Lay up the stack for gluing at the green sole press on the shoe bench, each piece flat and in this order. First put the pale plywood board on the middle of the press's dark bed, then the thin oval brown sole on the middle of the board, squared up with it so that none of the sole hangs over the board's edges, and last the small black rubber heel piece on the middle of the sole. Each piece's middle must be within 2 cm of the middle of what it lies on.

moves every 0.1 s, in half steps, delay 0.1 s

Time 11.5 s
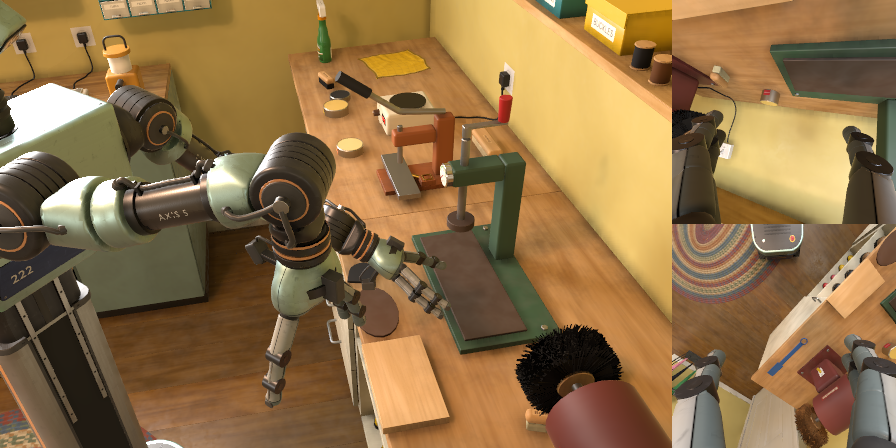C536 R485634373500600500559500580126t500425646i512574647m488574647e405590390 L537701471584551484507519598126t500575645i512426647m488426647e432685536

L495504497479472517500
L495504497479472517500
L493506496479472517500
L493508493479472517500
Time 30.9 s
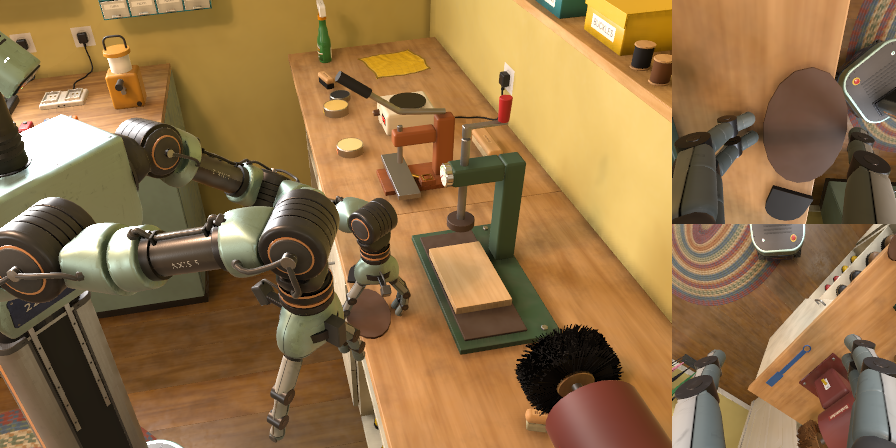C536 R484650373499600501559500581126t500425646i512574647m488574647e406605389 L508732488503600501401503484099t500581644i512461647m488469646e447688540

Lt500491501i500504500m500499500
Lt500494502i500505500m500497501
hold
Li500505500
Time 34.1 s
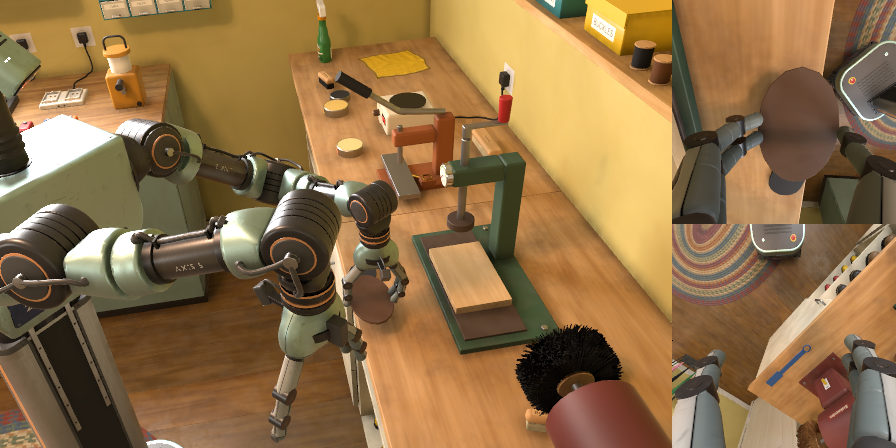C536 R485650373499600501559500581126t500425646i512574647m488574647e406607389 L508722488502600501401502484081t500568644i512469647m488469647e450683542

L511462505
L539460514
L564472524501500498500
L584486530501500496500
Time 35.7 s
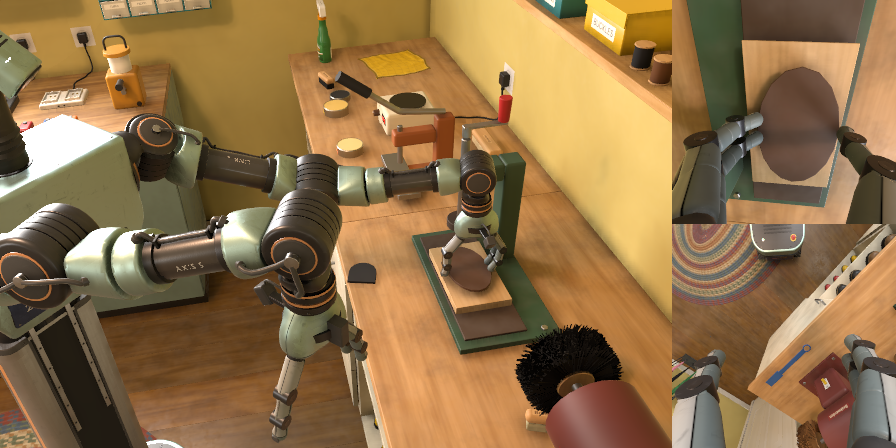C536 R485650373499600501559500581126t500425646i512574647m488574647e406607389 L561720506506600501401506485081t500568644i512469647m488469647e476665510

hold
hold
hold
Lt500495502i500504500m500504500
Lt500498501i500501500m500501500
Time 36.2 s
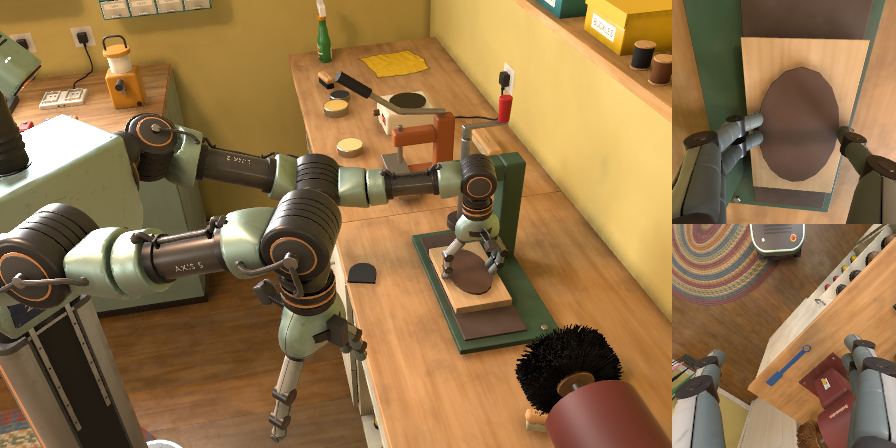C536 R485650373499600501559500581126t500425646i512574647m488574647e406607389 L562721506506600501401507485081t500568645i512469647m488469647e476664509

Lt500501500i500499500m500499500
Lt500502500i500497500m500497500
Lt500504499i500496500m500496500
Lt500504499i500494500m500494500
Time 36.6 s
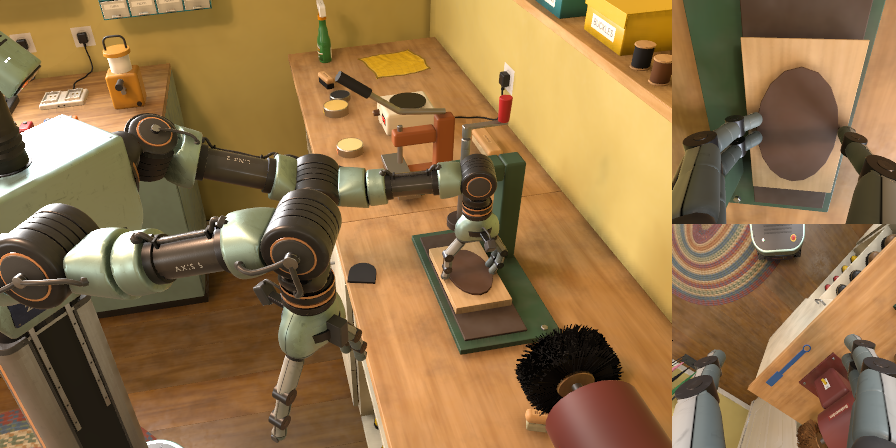C536 R485650373499600501559500581126t500425646i512574647m488574647e406607389 L562721506506600501401507485085t500570644i512467647m488467647e476664510

R478506504 Lt500506499i500475499m500475499
Lt500506500i500465498m500461497
Lt500502502i500474499m500470498
Lt500501502i500485500m500485499
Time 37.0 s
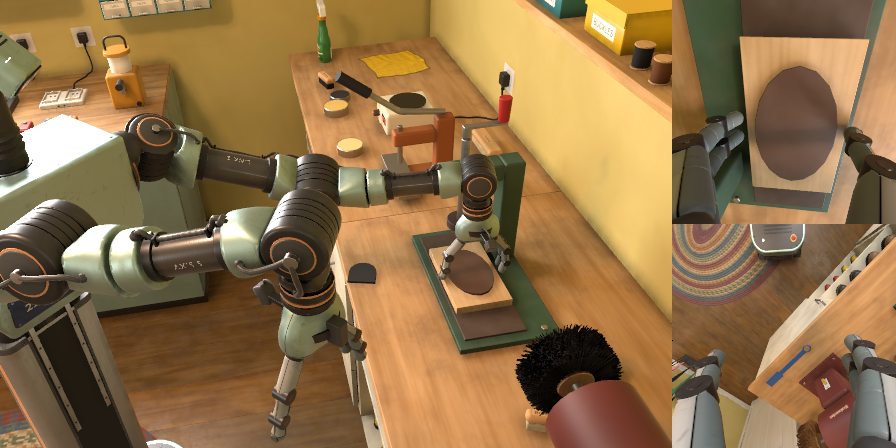C536 R485650373499600501559500581126t500425646i512574647m488574647e406606389 L562721506506600501401506485125t500577645i512436646m488432645e476664509

Lt500497501m500498500
Lm500501501
Lt500497500
Lt500498500m500501501
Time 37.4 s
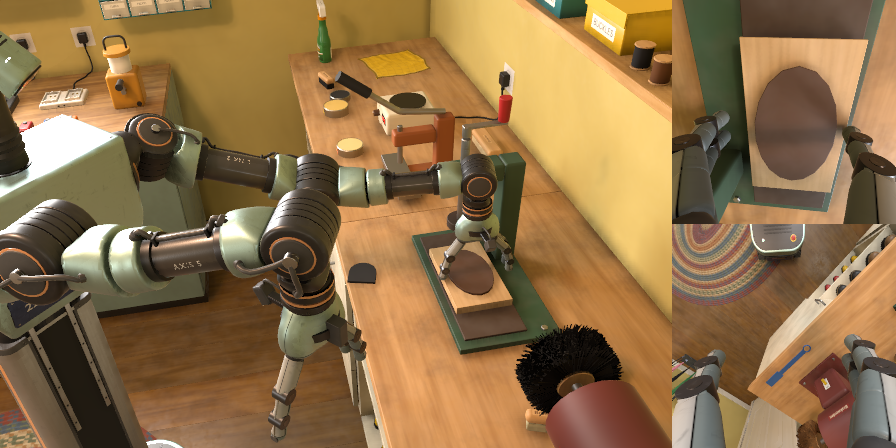C536 R485650373499600501559500581126t500425646i512574647m488574647e406606389 L562721506506600501401506485124t500573645i512432647m488432646e476664509

Lt500498500
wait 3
L487494501
L487482501
L486468500
L475458495498498499500t500498501
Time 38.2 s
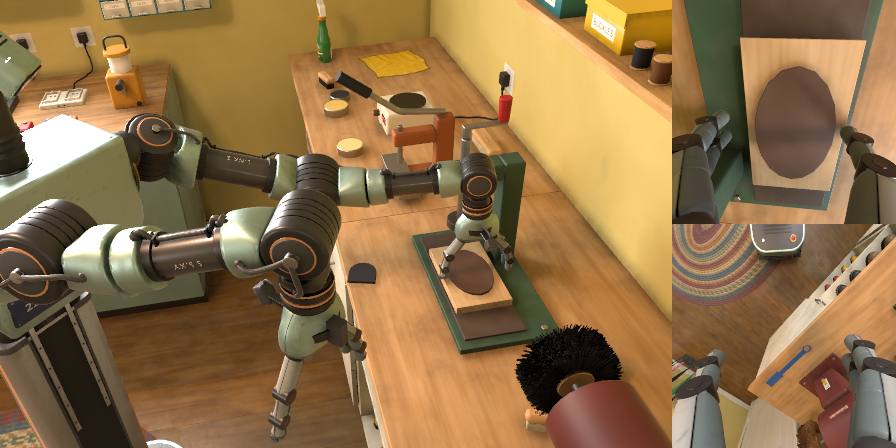C536 R485650373499600501559500581126t500425646i512574647m488574647e406606389 L562719506506600501401506485122t500572645i512432647m488433647e476665510

L458456491497498498500t500496501
L441470487496498499500t500496500
L431488485
L436498484
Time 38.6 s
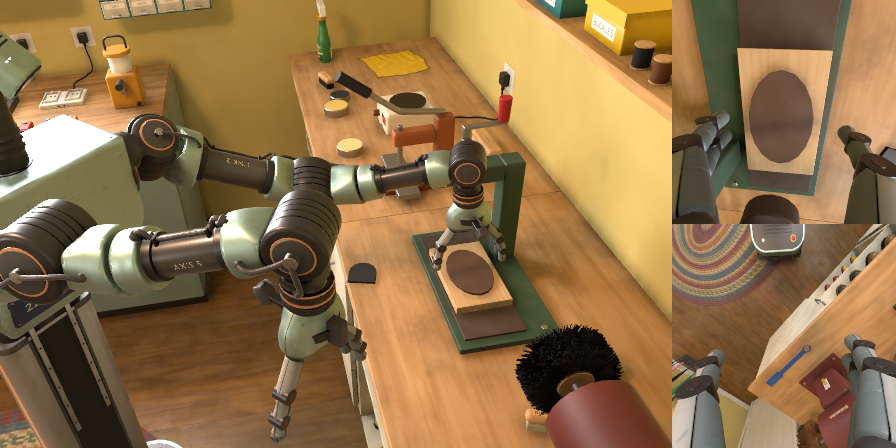C536 R485650373499600501559500581126t500425646i512574647m488574647e406605389 L554712504507600499401507485118t500568646i512432647m488433647e470673520

L453500488497500501500
L473500494
hold
hold
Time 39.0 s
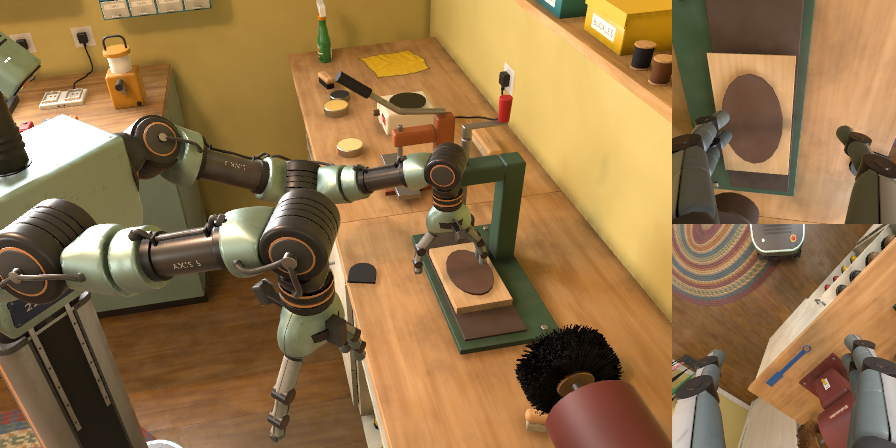C536 R484650373499600501559500581126t500425646i512574647m488574647e406606389 L546712501507600498401507485118t500568645i512432647m488433647e467675525

hold
R479504503
R479500503e507516500 L496500499
R479496503e507512500
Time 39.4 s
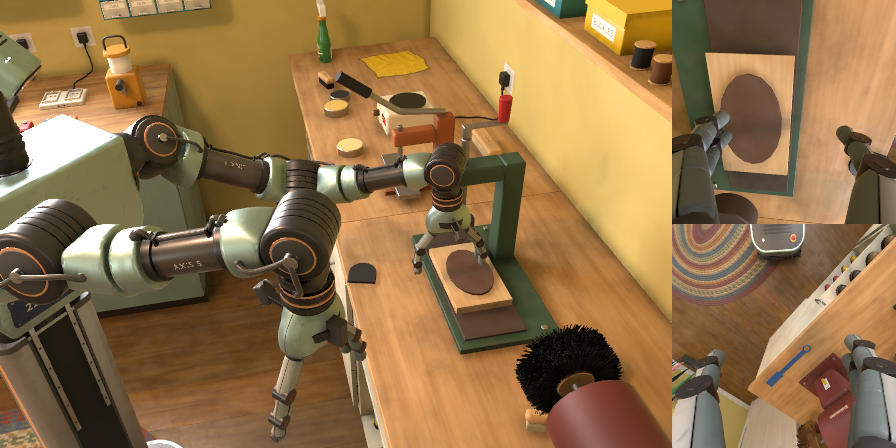C536 R485650373499600501559500581126t500425646i512574647m488574647e406605389 L546712501506600498401506485118t500568645i512432647m488433647e467675525

R479492503e507506500 L494500501e504488483
R479486503e507502500 Le504484483
R481480504e509498501 Le502480482
R481478504e510496499 L494502501e502478482
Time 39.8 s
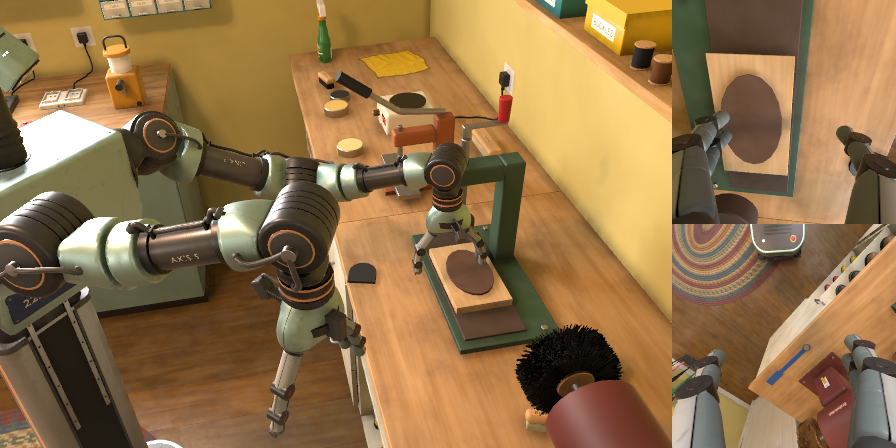C536 R485646373499600501559500581126t500425646i512574647m488574647e406601389 L546712501506600498401506485118t500568645i512432647m488433647e466672525

R479474503e510490499 Le503474481
R479470503e507486500 Le502472479
R478466504e507484500 Le502470479
R478464504e510488499 Le502468479
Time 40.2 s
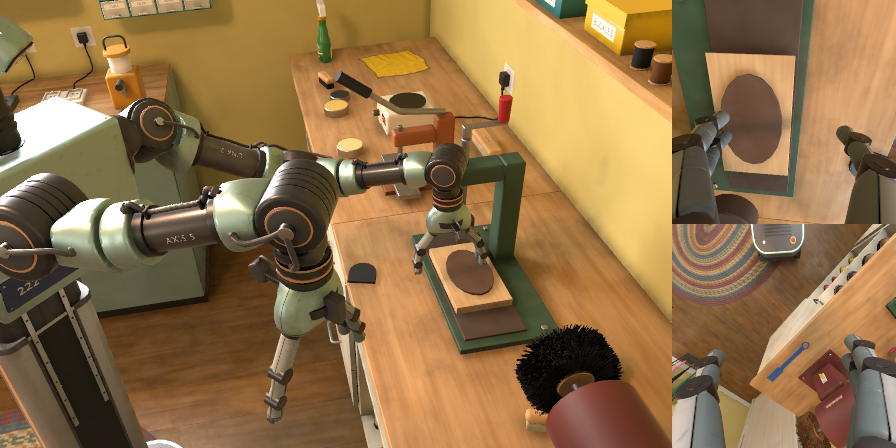C536 R485638373499600501559500581126t500425646i512574647m488574647e406594389 L546713501506600498401506485118t500568645i512432647m488433647e465667524

R478464504e511490498 Le503466478
R479462503e511492498 Le504466476
R479462503e511490498 Le504464476
R477462502e510484499 Le505462475
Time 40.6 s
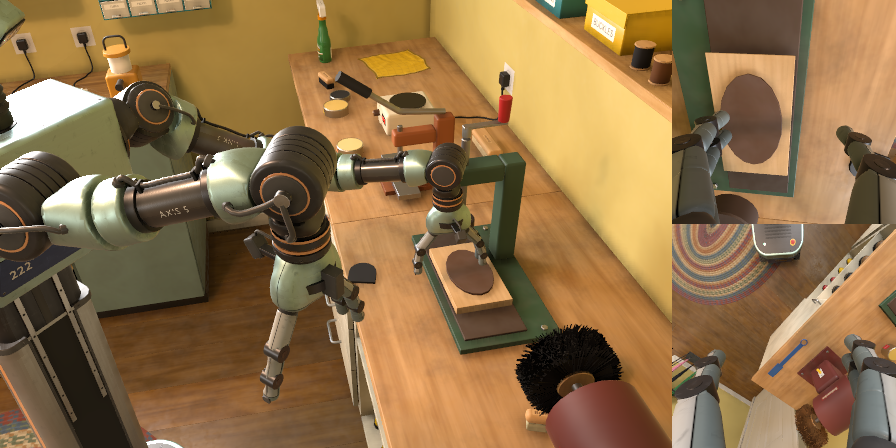C536 R485629373499600501559500581126t500425646i512574647m488574647e406588389 L546713501506600498401506485118t500568645i512432647m488433647e463661523

R476462503e507478500 Le505462475
R475460505e506476502 Le506460473
R475462505e506472502 L492498502e507458471
R476466503e505468503 Le507456471
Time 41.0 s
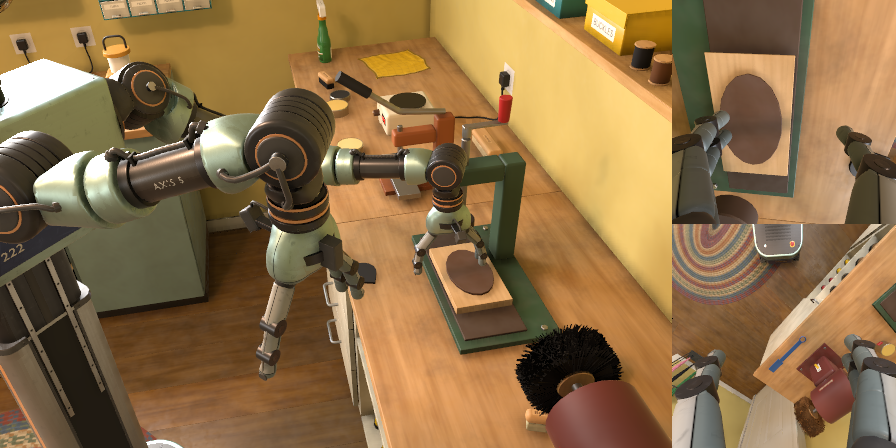C536 R485620373499600501559500581126t500425646i512574647m488574647e407580388 L546713501506600498401506485118t500568645i512432647m488433647e462654521

R476470503e502460504 Le510456471
R476472503e501458506 L494496501e512454467
R473476504e502468504 Le514458468
R475478505e506486502 Le513462470
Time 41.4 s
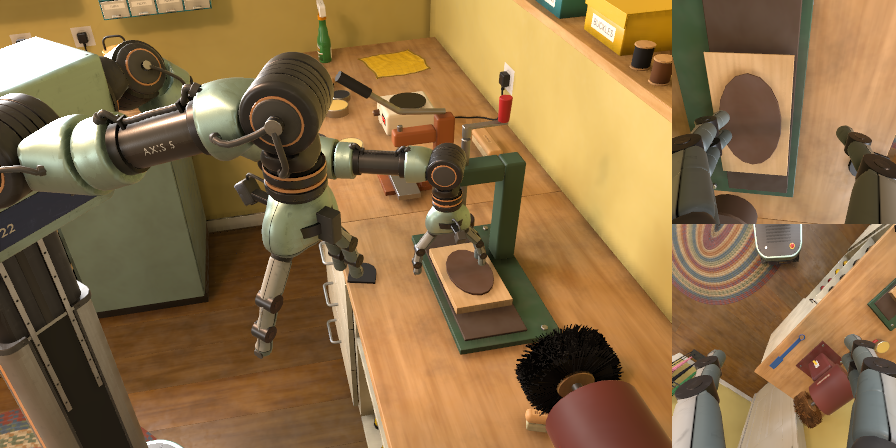C536 R485612373499600501559500581126t500425646i512574647m488574647e406568389 L546712501506600498401506485118t500568645i512432647m488433647e462647518

R476482503e510500499 Le513468473
R476490503500500500500e510508499 L493496500e515472474
R479492503e510512499 Le514474476
R478496504e510516499
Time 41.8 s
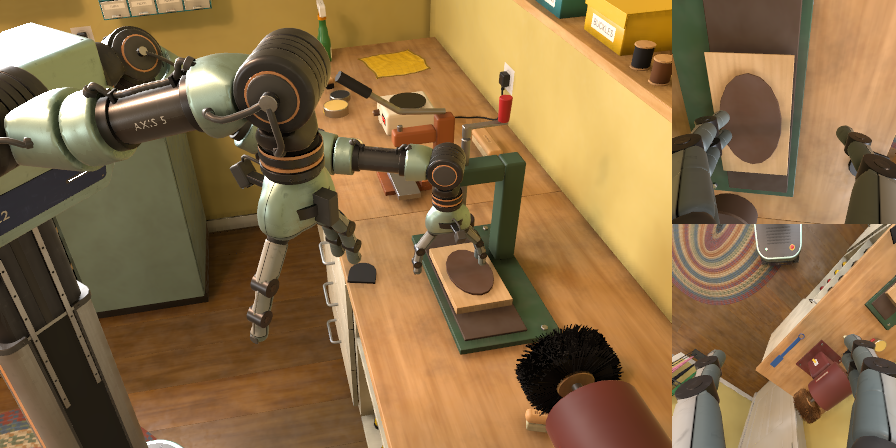C536 R485608373498600501559500580126t500425646i512574647m488574647e406563389 L546712501506600498401506485118t500568645i512432647m488433647e462644517

hold
hold
hold
L474500502500492500500
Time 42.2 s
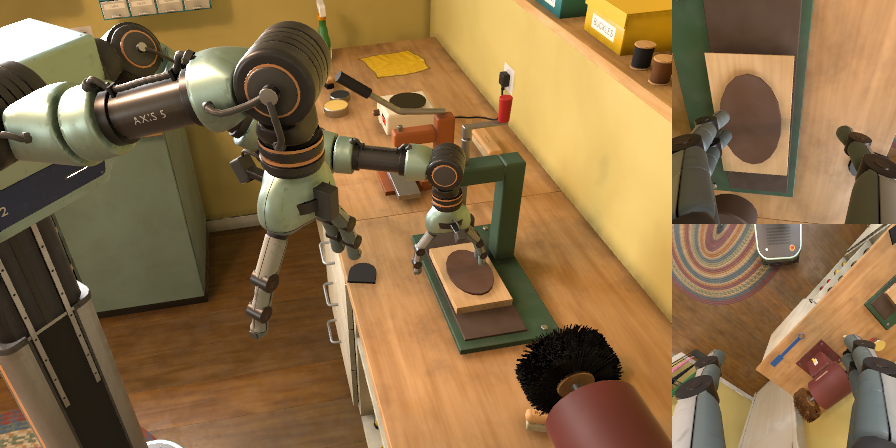C536 R485607373499600501559500580126t500425646i512574647m488574647e406563389 L546712501506600498401506485118t500568645i512432647m488433647e462643517

L456504501500484500500
R476506503 L446506505500474500500
L448504509500466500500
L451504513499462502500
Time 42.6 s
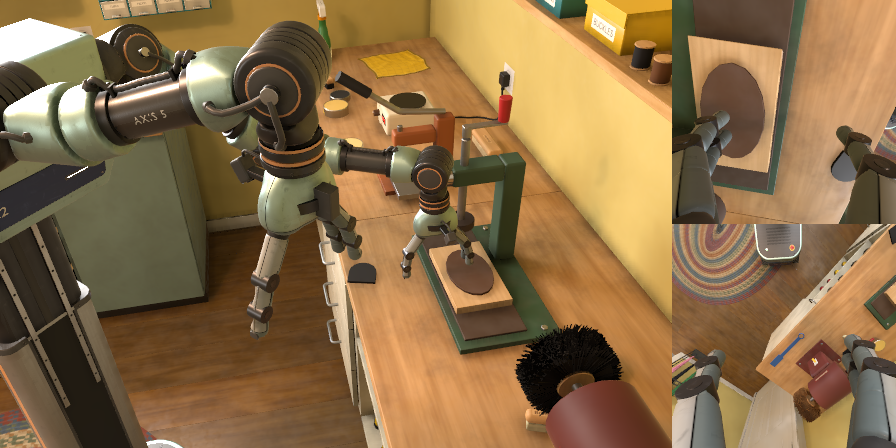C536 R485607373499600501559500581126t500425646i512574647m488574647e406563389 L537714502506600499405506468118t500568645i512432647m488433647e455648525

L451504515499462502500
L454504518499464502500
L454504522501462503500
L456504523501462503500
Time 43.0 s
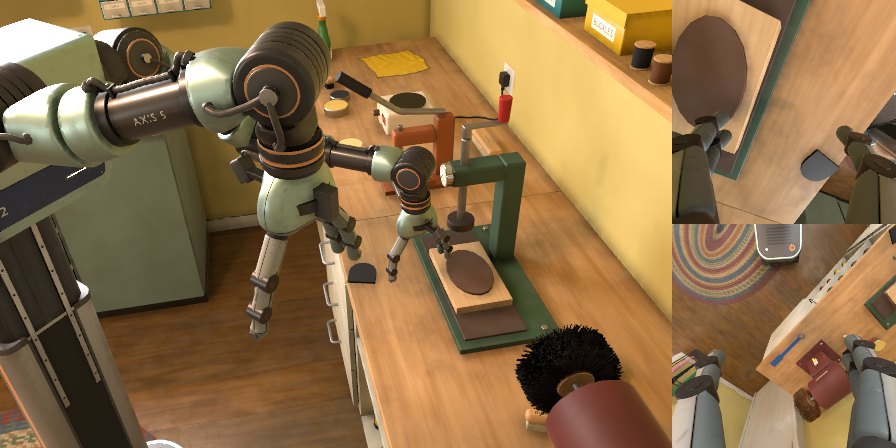C536 R485607373499600501559500580126t500425646i512574647m488574647e406563389 L528715505505600501417505444118t500568645i512432647m488433647e449648534

L456504526500462500500
L458502527500464500500
L459502528499464502500
L461502529499462502500
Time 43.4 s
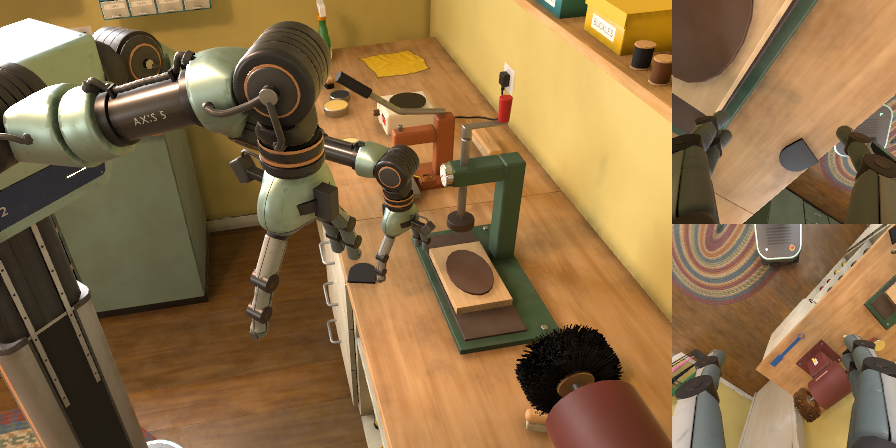C536 R485607373499600501559500580126t500425646i512574647m488574647e406563389 L520716511504600502435504424118t500568645i512432647m488433647e444645543

L462502532499462502500
L462502532501462503500
L462502532501462503500
L462502532500462500500
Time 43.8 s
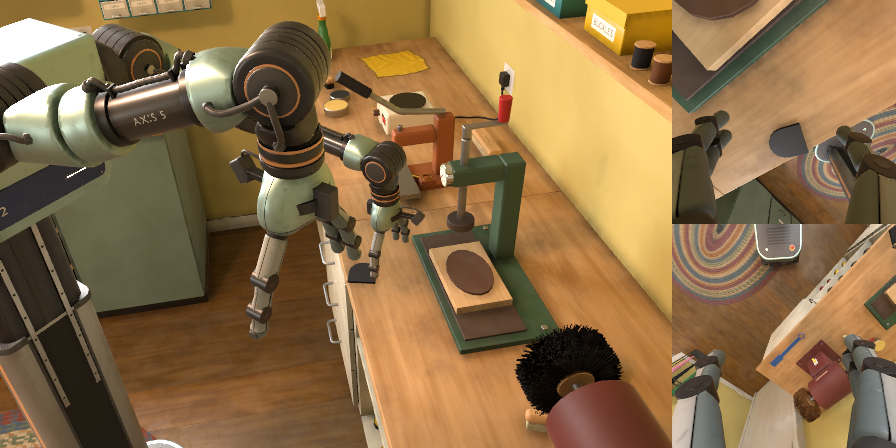C536 R485607373499600501559500580126t500425646i512574647m488574647e406563389 L513716517502600502458503410118t500568645i512432647m488433647e441640552

L461500536500462500500
L461500536500464500500
L460500538499466502500
L462500539500478500500
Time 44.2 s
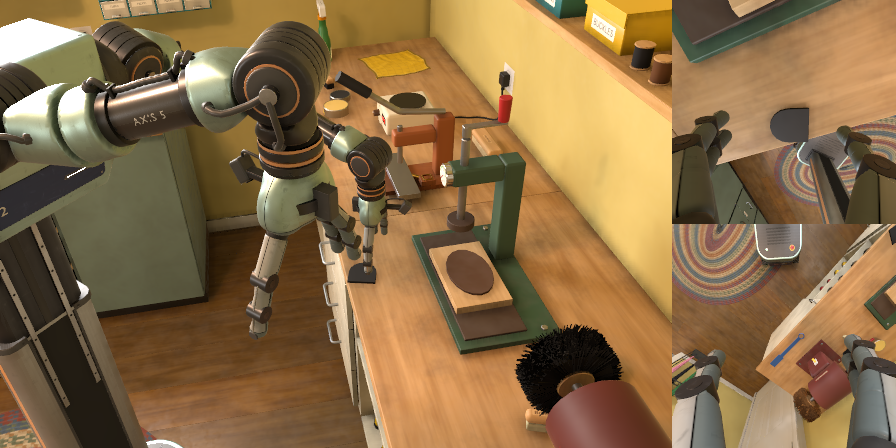C536 R485607373499600501559500580126t500425646i512574647m488574647e406563389 L505717524500600502483502402118t500568645i512432647m488433647e440628561

L465498534502490501500
L475496522
L489496509500498500500
hold
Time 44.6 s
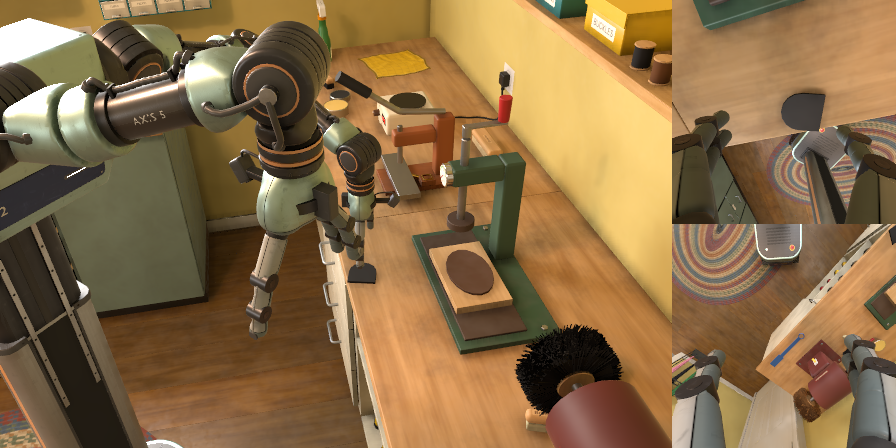C536 R485607373499600501559500580126t500425646i512574647m488574647e406563389 L501717528500600503487503401118t500568645i512432647m488433647e441619565

hold
L493496503
hold
Lt500504500i500509501m500511501
Li500520503m500520503
Li500520503m500520503
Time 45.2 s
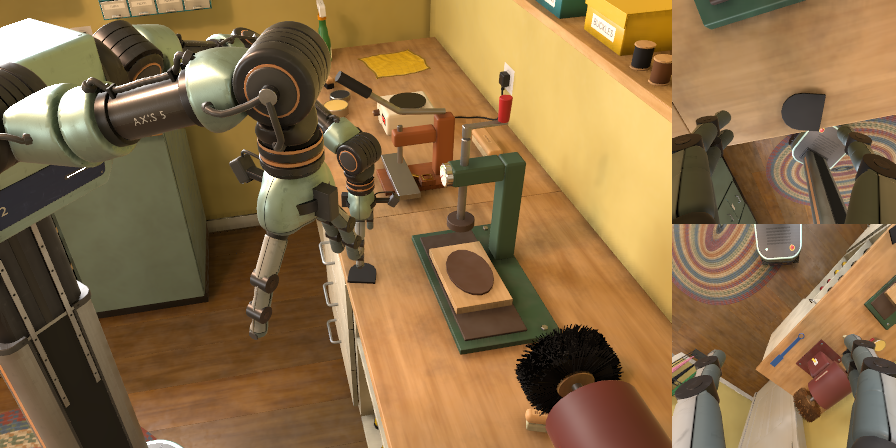C536 R485607373499600501559500580126t500425646i512574647m488574647e406563389 L501717528500600503488503401113t500571645i512440648m488442648e441619565

Li500520501m500519501
Li500519500m500519500
Li500519499m500519499
Li500518498m500518498
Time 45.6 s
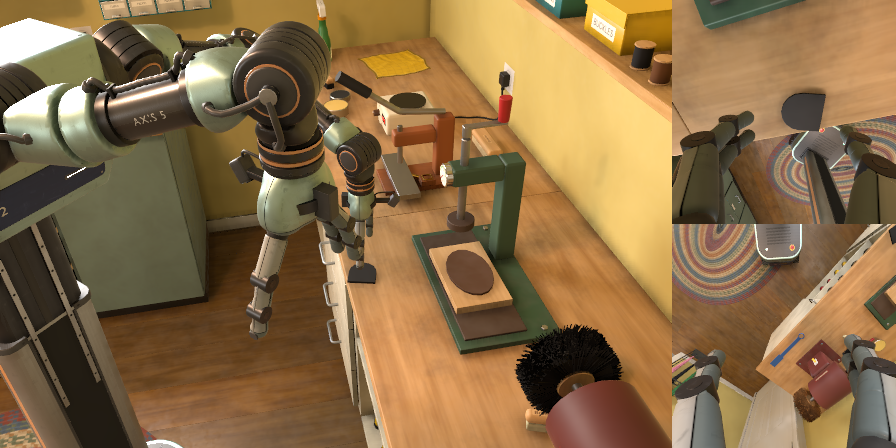C536 R485607373499600501559500580126t500425646i512574647m488574647e406563389 L501717528500600503488503401087t500572645i512467649m488468649e441619565

Li500517498m500516498
Lt500502500i500515498m500515498
Lt500503500i500511499
Lt500503500
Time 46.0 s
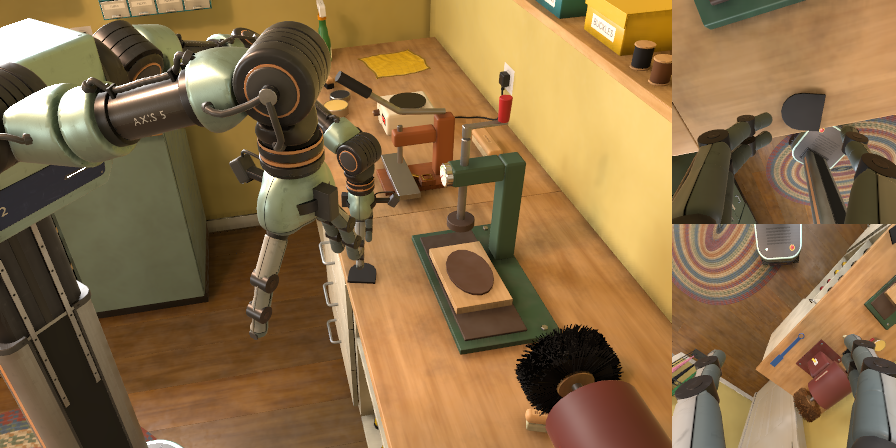C536 R485607373499600501559500581126t500425646i512574647m488574647e406563389 L501717528500600503488503401073t500574645i512484647m488484647e441619565

hold
hold
L494514501
L494532501498502499500
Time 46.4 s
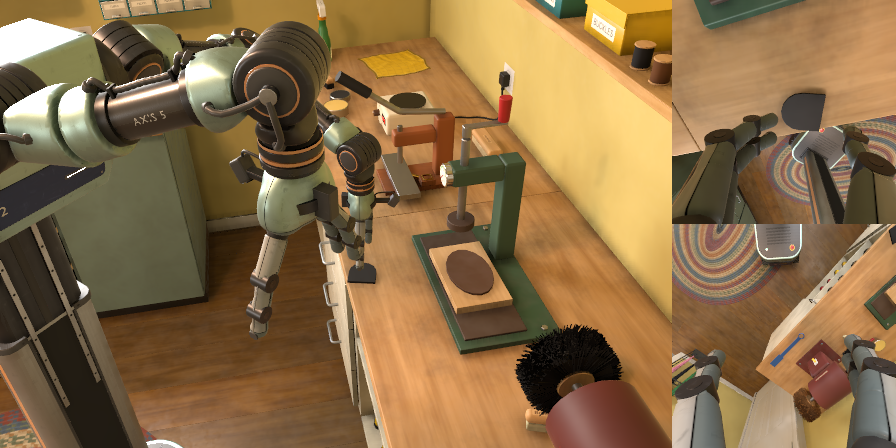C536 R485607373499600501559500581126t500425646i512574647m488574647e406563389 L501718528500600503488503401073t500576645i512485647m488485647e440621565

L494546501
L496548502
L496542499499500497500
L496530499
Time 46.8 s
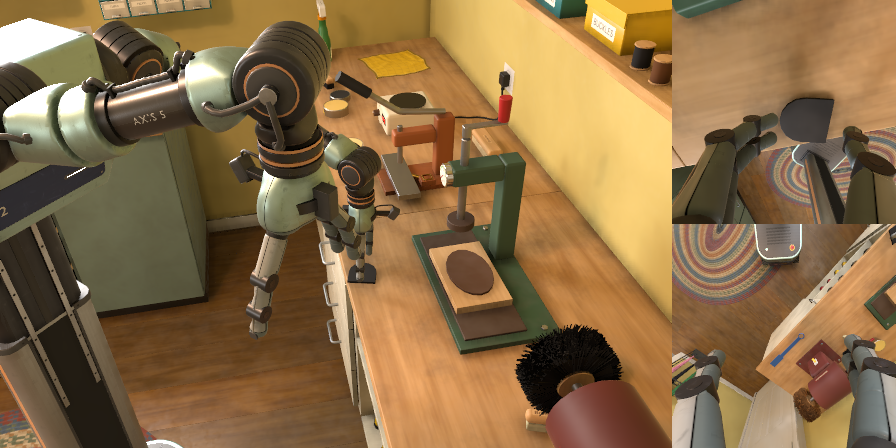C536 R485607373499600501559500580126t500425646i512574647m488574647e406563389 L501728528500600501487501401073t500576645i512486647m488485647e435634560

L494524501
L496518502
L496510502
L496506502
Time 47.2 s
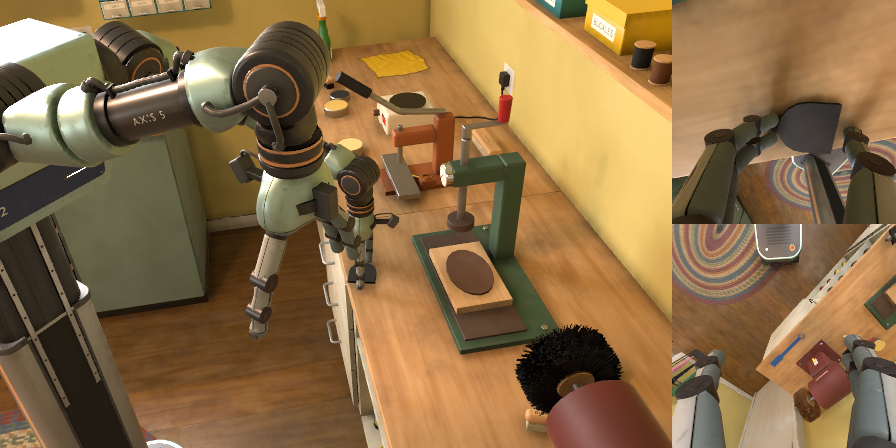C536 R484607373499600501559500580126t500425646i512574647m488574647e406563389 L501732528501600502487502401072t500576645i512486646m488486646e434638558

Li500499500
Lt500501499i500498500m500500501
Lt500492500i500504500m500503500
Lt500488501m500504501
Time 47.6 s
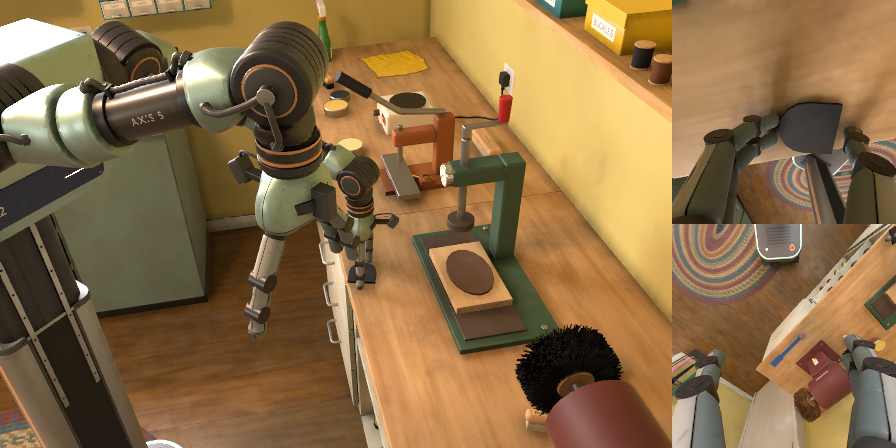C536 R484607373499600501559500580126t500425646i512574647m488574647e406564389 L501732528501600502486502401071t500575645i512486646m488486646e434638558

Lt500484501
Lt500484500i500504500m500504500
R482506502 Lt500491500i500499500m500505500
L496506499t500488501i500503499m500503499
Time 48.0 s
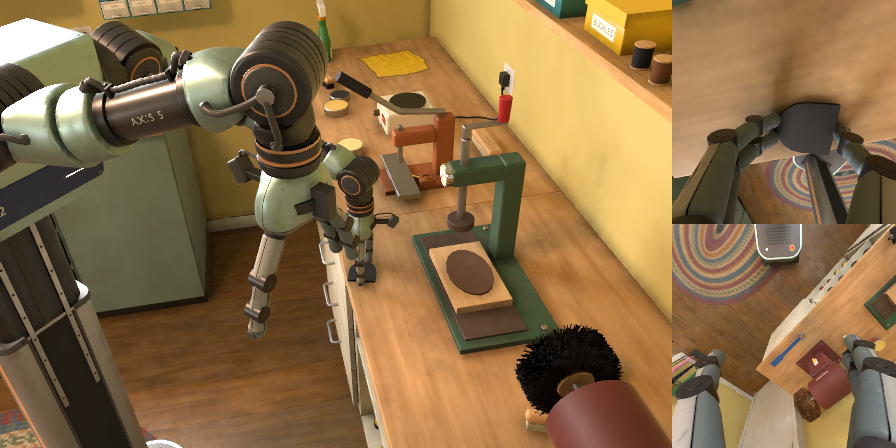C536 R484607373499600501559500581126t500425646i512574647m488574647e406564389 L501731528501600502486502401059t500563645i512487647m488487647e434638558

Lt500486501i500506498m500506498
Li500508497
Li500507498
L496502502
L497498501
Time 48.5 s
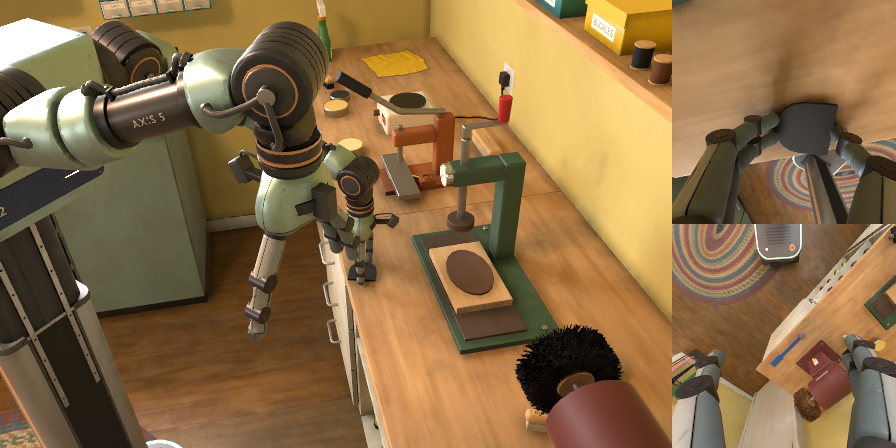C536 R484607373499600501559500580126t500425646i512574647m488574647e406565389 L501731528501600502486502401057t500560644i512486647m488486647e434638558

L496494502
L496492502
L496488502i500509497m500508497
L494484501i500505498m500506498
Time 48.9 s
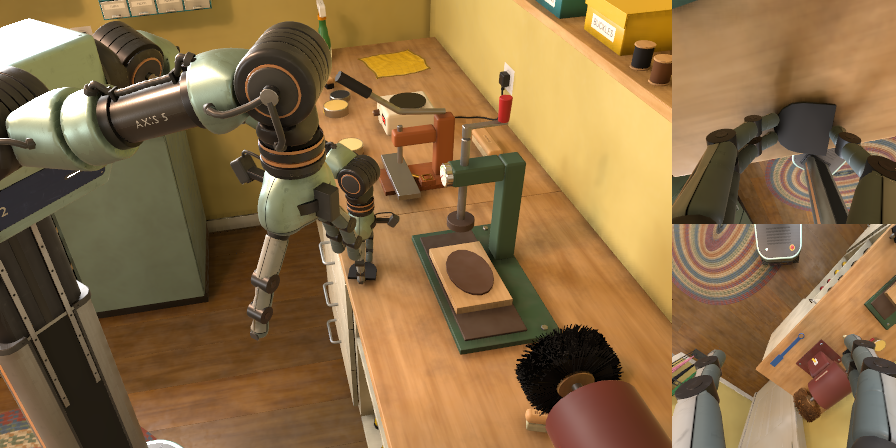C536 R485607373499600501559500581126t500425646i512574647m488574647e406565389 L501730528501600502487502401054t500558644i512487647m488487647e434637559

L494474501
L496466502
L496462502
L496466502i500507497
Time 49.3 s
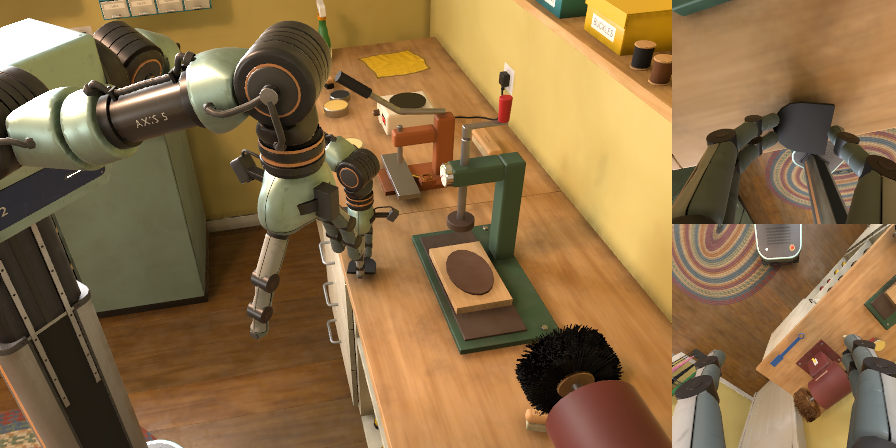C536 R485607373499600501559500581126t500425646i512574647m488574647e406565389 L501724528501600502487502401053t500557645i512487647m488487647e437629562

L496478502
hold
L494496501
hold
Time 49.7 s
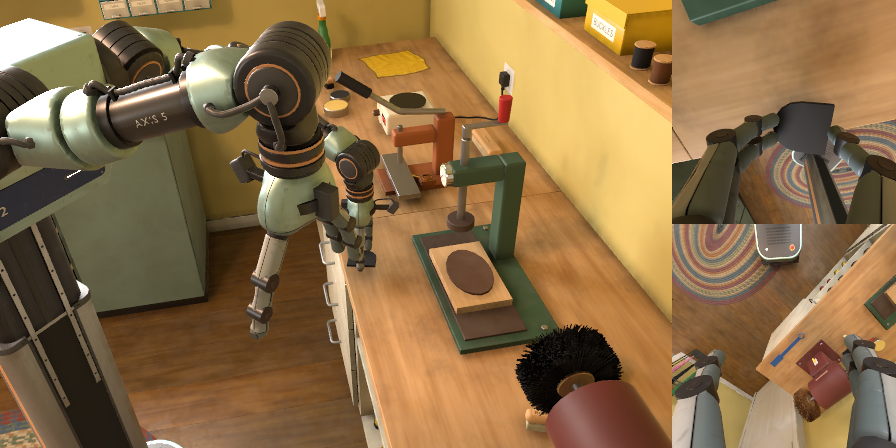C536 R485607373499600501559500581126t500425646i512574647m488574647e406564389 L501722528501600502487502401053t500557645i512487647m488487647e438626564

L496494502
L500478500501504498500
L503462495501508498500
L508462488503520499500
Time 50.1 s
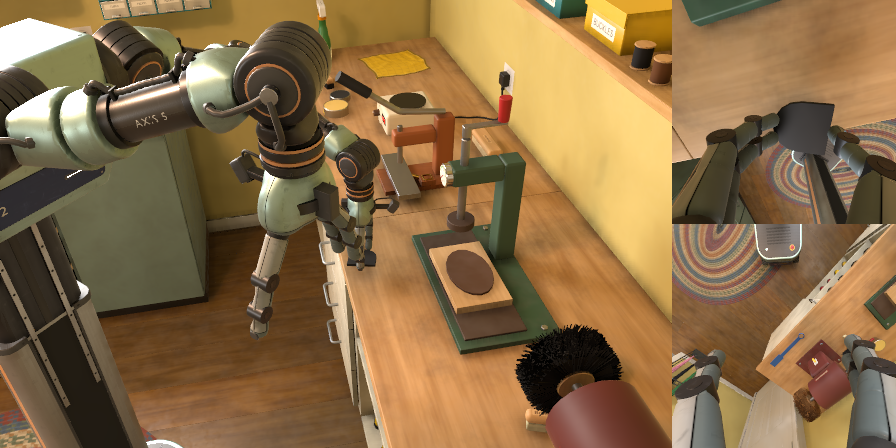C536 R485607373499600501559500581126t500425646i512574647m488574647e406564389 L502719528501600502485502401053t500557645i512487647m488487647e440622565

L512474482503530499500
L516486477502536497500
L516494477502538497500
L516498477501538498500
